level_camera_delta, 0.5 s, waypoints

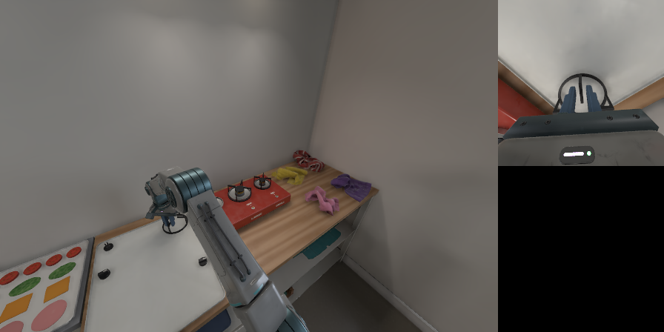R -385 653 552, 0 100 0, -100 0 2, 19. Base. Camera 711, 0 51 86, 100 0 0

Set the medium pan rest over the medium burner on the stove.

R505475500501500500481 B500500501
